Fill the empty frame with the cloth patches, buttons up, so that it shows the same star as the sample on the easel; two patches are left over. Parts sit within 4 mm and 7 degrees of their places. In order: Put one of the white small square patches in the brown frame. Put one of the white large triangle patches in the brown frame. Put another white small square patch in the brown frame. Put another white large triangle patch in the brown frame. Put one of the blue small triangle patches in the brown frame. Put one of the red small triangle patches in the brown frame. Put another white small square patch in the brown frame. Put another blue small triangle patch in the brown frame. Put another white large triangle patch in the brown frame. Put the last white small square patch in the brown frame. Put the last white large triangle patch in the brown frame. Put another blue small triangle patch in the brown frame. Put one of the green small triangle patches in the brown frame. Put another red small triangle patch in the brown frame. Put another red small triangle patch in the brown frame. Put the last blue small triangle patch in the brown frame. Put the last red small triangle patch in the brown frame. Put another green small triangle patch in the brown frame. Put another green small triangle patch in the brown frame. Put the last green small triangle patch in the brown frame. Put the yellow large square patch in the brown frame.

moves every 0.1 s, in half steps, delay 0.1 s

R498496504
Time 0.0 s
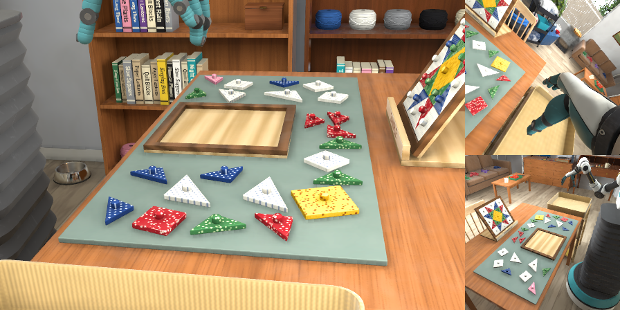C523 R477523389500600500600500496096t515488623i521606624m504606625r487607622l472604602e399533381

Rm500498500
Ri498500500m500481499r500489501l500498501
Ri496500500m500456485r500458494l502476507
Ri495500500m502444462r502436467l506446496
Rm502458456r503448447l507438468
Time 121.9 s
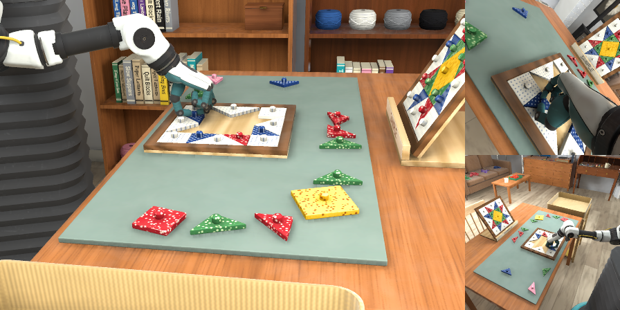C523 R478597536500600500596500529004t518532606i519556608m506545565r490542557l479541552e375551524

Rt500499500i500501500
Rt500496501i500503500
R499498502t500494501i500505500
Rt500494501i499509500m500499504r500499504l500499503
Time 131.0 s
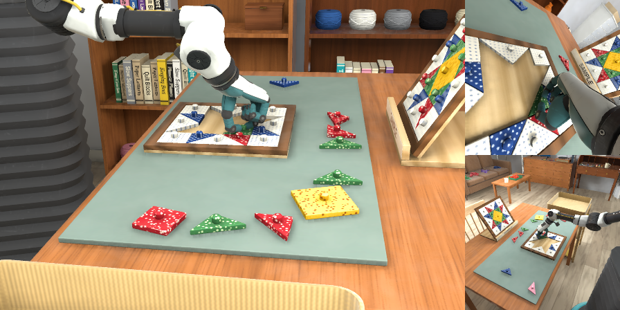C523 R505598511500600500580500560003t518534606i518558608m506544564r490542557l478541552e414532522

Rt500497500i500503500
Rt500495500i500505500
hold
Rt500498500
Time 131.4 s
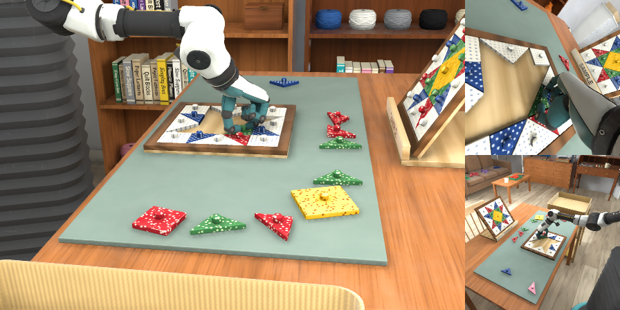C523 R505598511500600500580500560009t518530606i518562608m506544564r490542557l478541552e414532522

hold
R496494503
R496484503
R497470501i500501500m500499503r500500502l500500502
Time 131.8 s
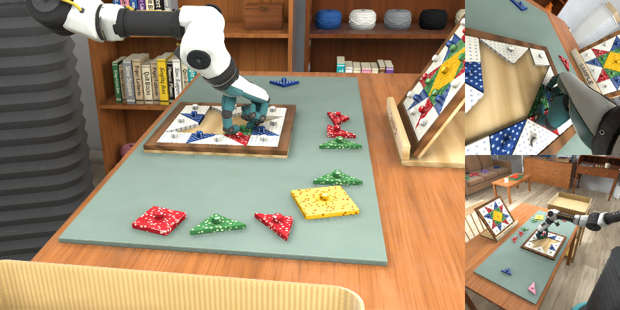C523 R505597511500600500580500560011t518529606i518564608m506544564r490542557l478541552e414532522

R497458501i499501500m500500506r500499504l500499504
R497454501i499501500m500499507l500499503
R497458501m500500506l501498503
R497468501m500500504r500500502l501499503
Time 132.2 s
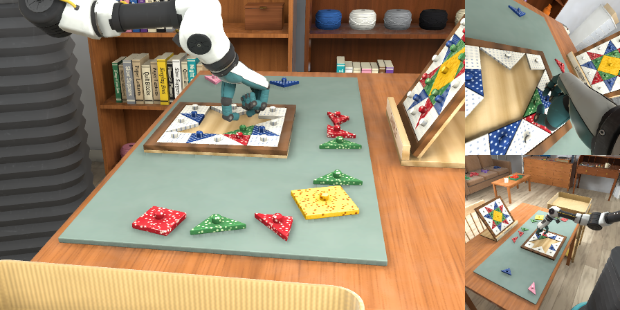C523 R504590511500600500580500560011t518529606i518565608m506543571r490541561l478540555e412532519

R496482503r500500502l501499503
Rm500500502r500500502
Rr500500502l500500502
R499494502r500500502
Rr500500502
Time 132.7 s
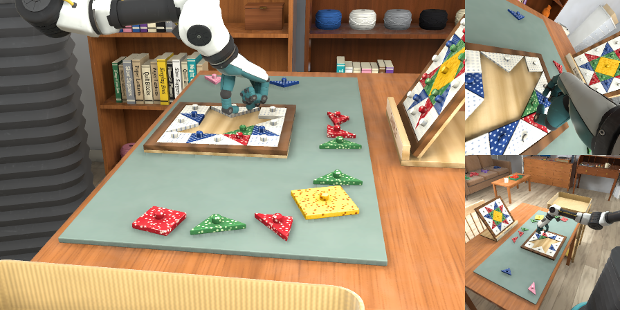C523 R504587511500600500580500560011t518529606i517565608m506543574r490541564l479539559e411532518

B501495505
Rr500499501 B502485515
B505474525
B507465534
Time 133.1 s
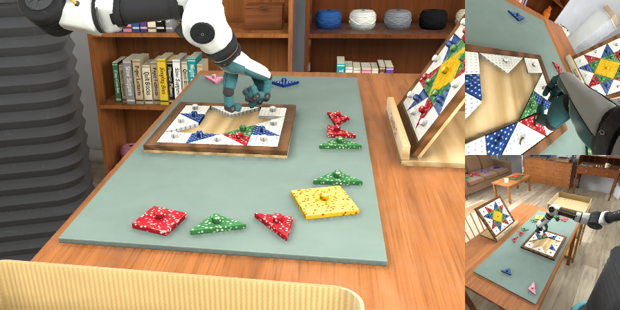C523 R508586512500600500578500563011t518529606i517565608m506543574r490540566l478539560e416532515

B509457542
B510452548
B511448552
B511447553
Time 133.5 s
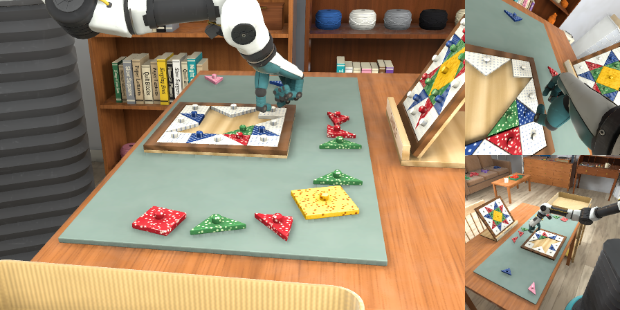C523 R526587514500600500570500572011t518529606i517565608m507543574r490540566l478539560e436532506

B510449550
B510452547
B508459541
B507467534
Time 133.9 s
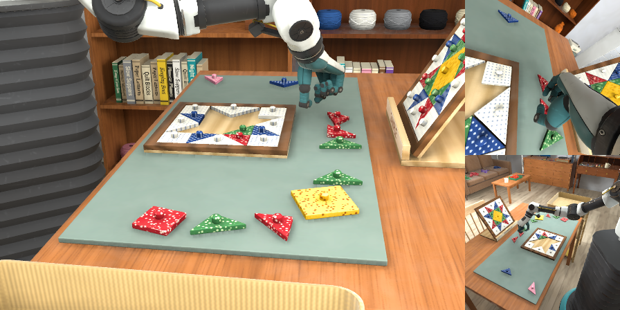C523 R544587520500600500560500580011t518529606i517565608m506543574r490540566l478539560e452532501

B504477524
B502487513
R493494501
hold
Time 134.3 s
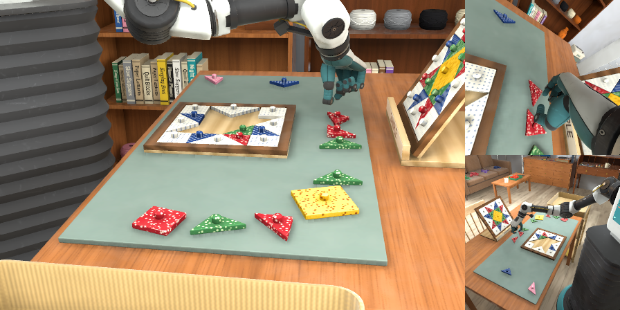C523 R554587525500600500554500584011t518529606i517565608m506543574r490540566l478539560e463532498

hold
hold
hold
hold
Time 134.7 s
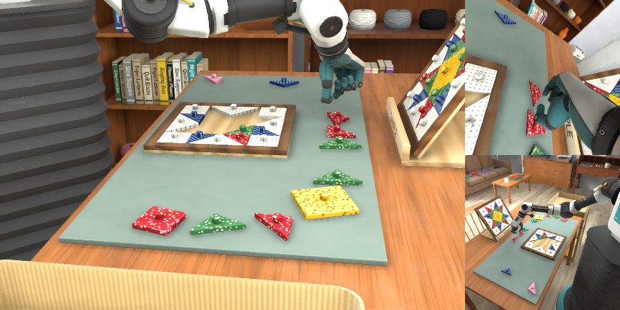C523 R553587525500600500554500584011t518529606i517565608m506543574r490540566l478539560e463532499

hold
hold
hold
R493496487500510500500
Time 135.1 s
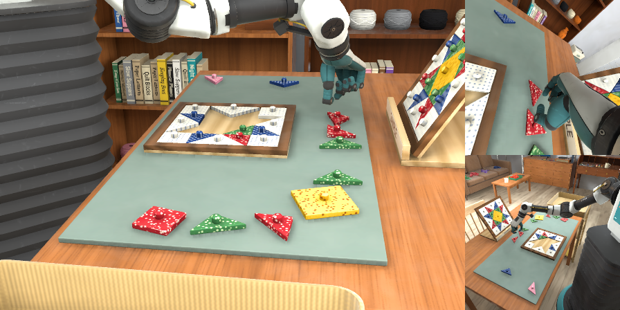C523 R553587524500600500554500584011t518529606i517565608m506543574r490540566l478539560e463532499

R487498473500520500500
R480498454500532500500
R475498443500542500500
R471498429500552500500
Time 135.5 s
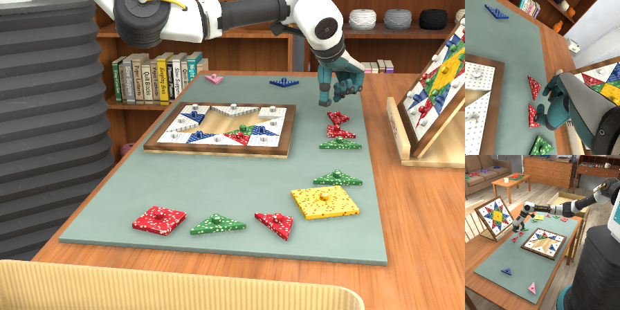C523 R551587518500600500567500574011t518529606i517565608m506543574r490540566l478539560e455534488

R467500423500556500500
R467500423500558500500
R467500423500560500500
R468500421498560499500
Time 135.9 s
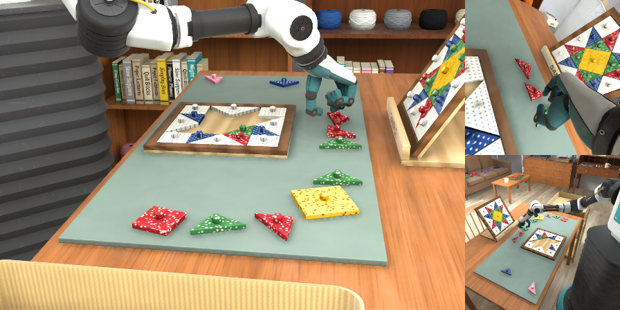C523 R544588502499600500591500542011t518529606i517565608m506543574r490540566l478539560e444531472

R468498421498560499500
R468498421501560498500
R468500421500560500500
R468502421500560500500
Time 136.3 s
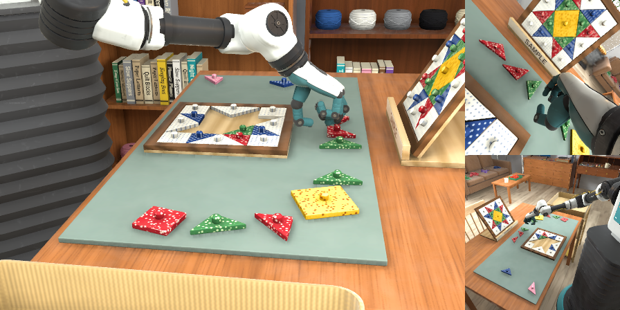C523 R538588485500600500600500500011t518529606i517565608m506543574r490540566l478539560e437523460

R468500421500562500500
R468500421500560500500
R468498421500560500500
R468498421500560500500
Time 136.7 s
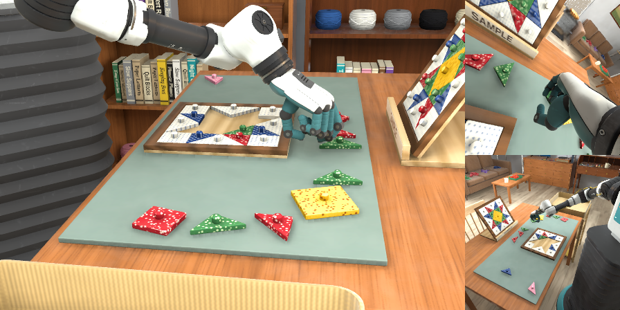C523 R532589468500600500591500458011t518529606i517565608m507543574r490540566l478539560e435514454

R468496421500560500500
R467496419500560500500
R467496419499562502500
R466496420499560502500
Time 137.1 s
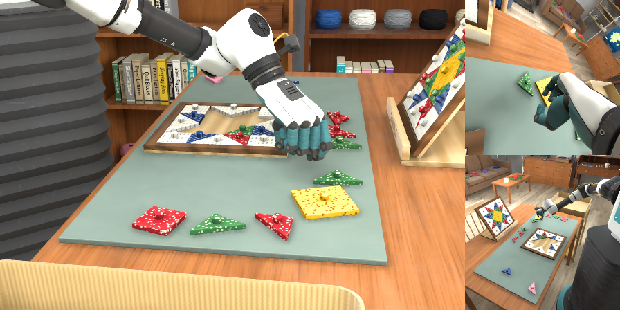C523 R526589451501600500565500424011t518529606i517565608m506543574r490540566l478539560e436507451

R468494421500560500500
R467494419498560499500
R467496423499558502500
R469496428499556502500
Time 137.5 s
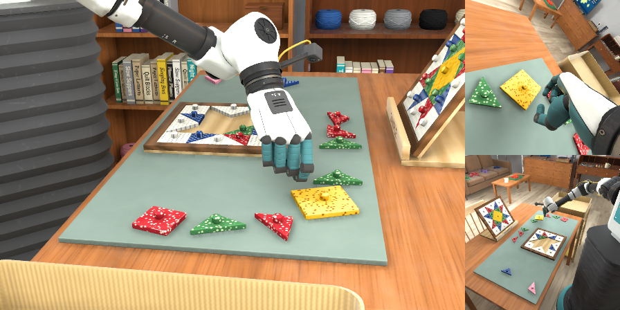C523 R519589434501600500527500404011t518529606i517565608m507543574r490540566l478539560e438506451

R472496436500548500500
R478500451500538500500
R483504467499526502500
R489504486499514502500
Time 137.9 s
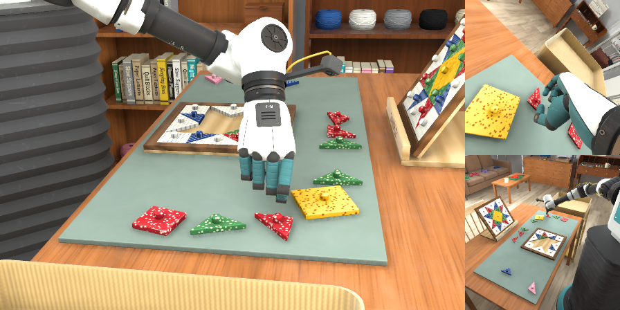C523 R515590422500600501496501400011t518529606i517565608m506543574r490540566l478539560e439512454

hold
R497494501498500499500
hold
hold
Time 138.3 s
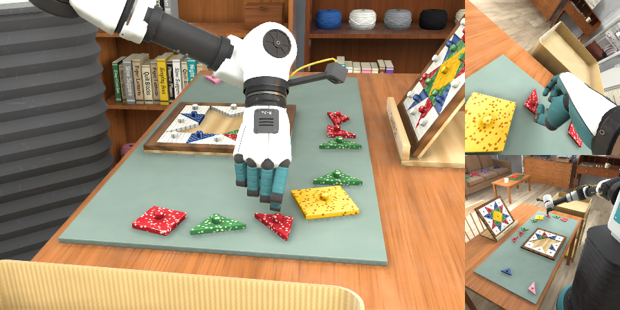C523 R514591420500600500492500400011t518529606i517565608m506543574r490540566l478539560e439513455

hold
hold
hold
R498494504
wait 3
R500518500
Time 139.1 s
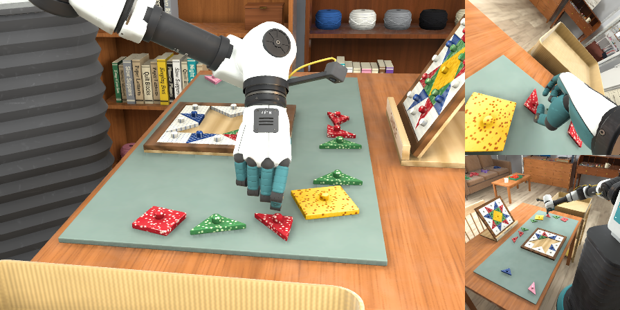C523 R514591420500600500492500400011t518529606i517565608m506543574r490540566l478539560e439513455

R501540498
R501544503
R501528503
hold
